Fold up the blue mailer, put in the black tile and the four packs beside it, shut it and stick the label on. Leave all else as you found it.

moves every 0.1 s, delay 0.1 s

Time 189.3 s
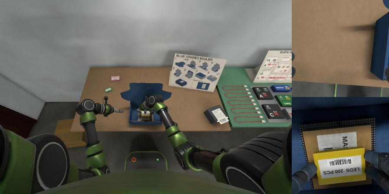C560 R501723341502600504600498499064t500459645i512540647m488541646e550655259 L441694331500596529600500499126t500572645i512429647m488429647e449655234 E500560

R500512500500500500500t500503500i500497500m500497500
Rt500499500i500501500m500501500
Rt500498500i500502500m500502500
Rt500497500i500503500m500503500
Rt500496500i500504500m500504500
Rt500490500i500509500m500509500
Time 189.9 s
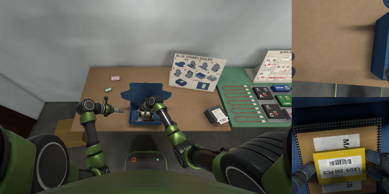C560 R501727342501600503600499499070t500456645i512543647m488544646e549655261 L441694331500596529600500499126t500572645i512429647m488429647e449655234 E500560

Rt500489500
Rt500490500i500505500m500507500
Rm500504500
Rt500501500
Rm500501500
Rt500505501i500498500m500496500
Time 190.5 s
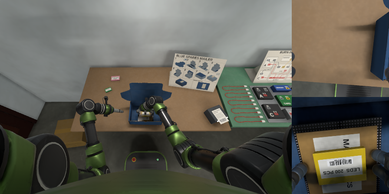C560 R501728341502600503600498499090t500445645i512551647m488553647e549655261 L441694331500596529600500499126t500572645i512429647m488429647e449655234 E500560

Rt500509501i500494500m500492500
Rt500511500i500492500m500490500
Rt500505500i500496500m500494500
Ri500499500m500499500
Rt500497500i500502500m500502500
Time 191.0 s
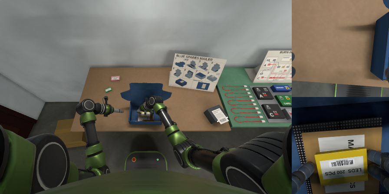C560 R501728341502600503600498499074t500454646i512545647m488545646e549655261 L441694331500596529600500499126t500572645i512429647m488429647e449655234 E500560

R501500499i500504500m500503500
Rt500497500
Rt500497500i500503500m500503500
R501500499i500502500
Ri500502500m500503500
hold
Rt500499500
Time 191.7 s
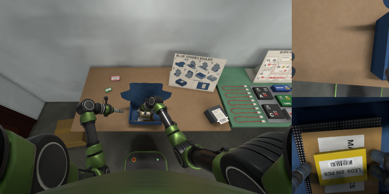C560 R501728341502600503600498499082t500450646i512549647m488549646e549655261 L441694331500596529600500499126t500572645i512429647m488429647e449655234 E500560

R501494499 L499492501502500500500
R501482498502500500500 L498479506506500500500
R500465495505500500500t500498500i500501500m500501500 L496461511511500500500
R500449491510500500500m500501500 L494446516515500500500
R508442490513500500500 L492435519518500500500
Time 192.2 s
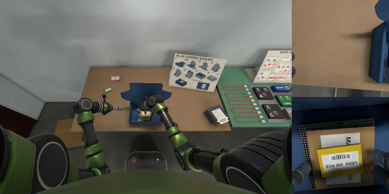C560 R501720341502600507600498499084t500449646i512550647m488550646e550655258 L440685334500593537600500499126t500572645i512429647m488429647e449656234 E500560

R521441494514499501500 L491431521519500500500
R534444500514499501500 L492430521519500500500
R544448505514499501500 L492430522519500500500
R549450507513500500500 L493437520518500500500
R551450508513500500500 L494448516515500500500
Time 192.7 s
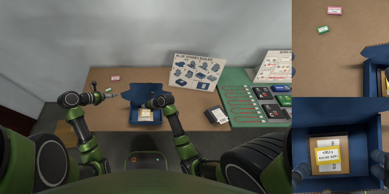C560 R513695341500596528600500500085t500448646i512550647m488550646e556656245 L436655345501579562600500499126t500572645i512429647m488429647e447656242 E500560

R550450507513500500500 L496465509510500500500
R550450506513500500500 L498481504506500501500
R550450506514500500500
R551450507514500499500
R550450507514500499500
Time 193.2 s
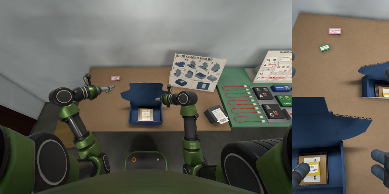C560 R535673344499588547600501500085t500448646i512550647m488550646e556656238 L435643349500571571600500499126t500572645i512429647m488429647e444656247 E500560

R550450507514500499500
R549451506514500500500
R549452506514501499500
R544456505513501499500
R536464503511501499500
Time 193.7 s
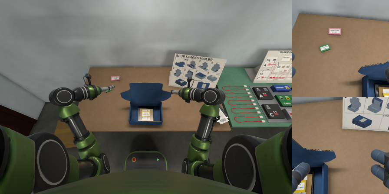C560 R557651348500576565600501500085t500448646i512550647m488550646e555656241 L435643349500571571600500499126t500572645i512429647m488429647e444656247 E500560

R524476501507500499500
R513487500
hold
hold
hold
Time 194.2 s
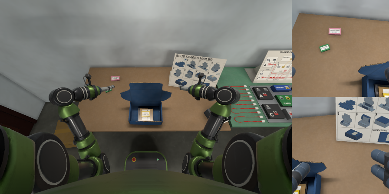C560 R565643348500571571600500500085t500448646i512550647m488550646e556656246 L435643349500571571600500499126t500572645i512429647m488429647e444656247 E500560

hold
B506500496
B516501489
R500501501 B528503480
B538504474
B546504468
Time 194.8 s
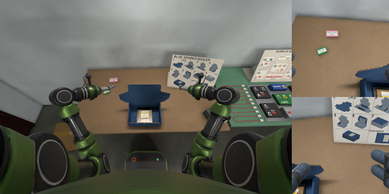C560 R565642350500570571600499500085t500448646i512550647m488550646e556656249 L435642350500570571600500499126t500572645i512429647m488429647e444656250 E500560

B552503464
B555503461
B555504461
B553504463
B549504466
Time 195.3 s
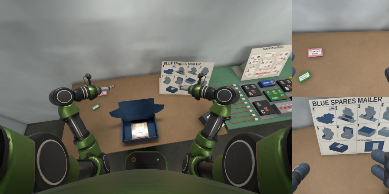C560 R565643348501571570600499500085t500448646i512550647m488550646e557656246 L435643349500571571600500499126t500572645i512429647m488429647e445656246 E500560

B542503471
B532502477
B521502484
B510501492
hold
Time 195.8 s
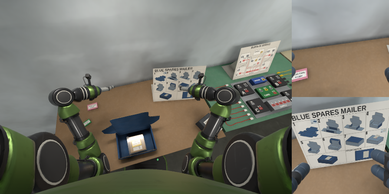C560 R565643347500571570600499500085t500448646i512550647m488550646e556656244 L435643347500571570600500499126t500572645i512429647m488429647e445656244 E500560

hold
hold
hold
hold
hold
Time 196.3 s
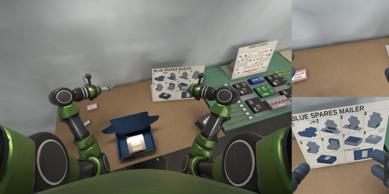C560 R565642349500571571600499500085t500448646i512550647m488550646e556656247 L435643349500571571600500499126t500572645i512429647m488429647e444656248 E500560

hold
hold
hold
hold
hold
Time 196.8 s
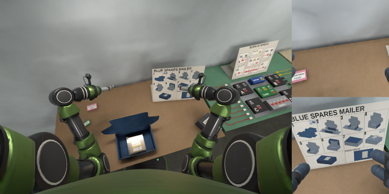C560 R565643348500571571600499500085t500448646i512550647m488550646e556656246 L435643349500571571600500499126t500572645i512429647m488429647e444656247 E500560

L493510502498499500500t500497500i500502500m500503500
L484522505495497499500t500495500i500505500m500505500
L473537507492495498500t500495500m500505500
L466546508489493498500t500495500i500504500m500504500
L461553509488492498500t500498500i500501500m500501500
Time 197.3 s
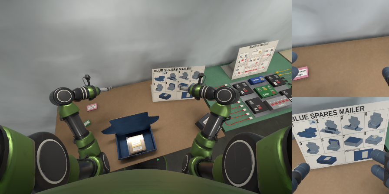C560 R565643348500571571600499500085t500448646i512550647m488550646e556656246 L430649350499574567600499502117t500568646i512433647m488434647e444656248 E500560

L460555510487492499500t500494501i500504501m500505501
L459556510488492499500t500499500i500501500m500501500
L460556510488492499500t500494501i500504501m500504501
L460556509488491498500t500502499i500500499m500499499
L460556509487492498500
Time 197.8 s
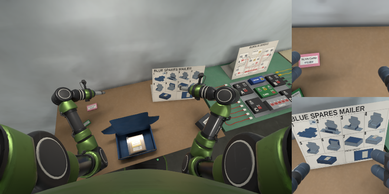C560 R565643348500571571600499500085t500448646i512550647m488550646e556656246 L412674355494585552599498514108t500562646i512437647m488438647e440656254 E500560

L459555509487492498500
L459555510488492499500m500499500
L460555509488492499500
L462553508489492499500
L468544506490493499500
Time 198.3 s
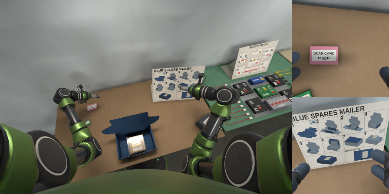C560 R565643348500571571600499500085t500448646i512550647m488550646e556656246 L394700359492594533596499527111t500564645i512437646m488436647e431653266 E500560

L476533504492494500500
L487518501
L495507500
hold
hold
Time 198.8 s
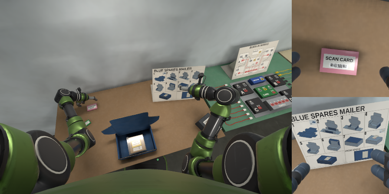C560 R565643348501571571600499500085t500448646i512550647m488550646e557656246 L384714361491597522594501534111t500565645i512437646m488436647e424649274 E500560

hold
L500499499
hold
L499505499498500499500
L499515498494500497500
L498526498490500496500
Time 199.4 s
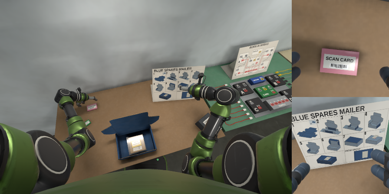C560 R565643348501571571600499500085t500448646i512550647m488550646e556656246 L384715361491597522594501534111t500565645i512437646m488436647e424649274 E500560

L497535498486501495500
L497535498487501495500
L499529498490501497500
L500523498
L501519498498500500500
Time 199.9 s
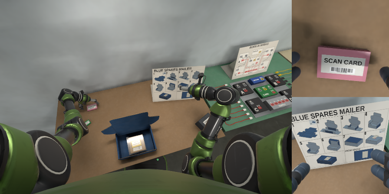C560 R565643348500571571600499500085t500448646i512550647m488550646e557656246 L383729360497600504594501533111t500565645i512437646m488436647e415641287 E500560

L501514498
hold
hold
L501501499
Lt500491500i500509500m500508500
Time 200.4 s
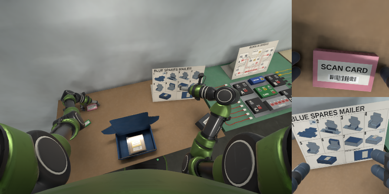C560 R565643348500571571600499500085t500448646i512550647m488550646e556656246 L383734360498600503594501533111t500565645i512437646m488436647e412637291 E500560

Lt500487500i500513500m500512500
Lt500486500i500512500m500513500
Lt500486500i500512500m500513500
Lt500493501i500506500m500513501
Lt500492501i500506500m500507501
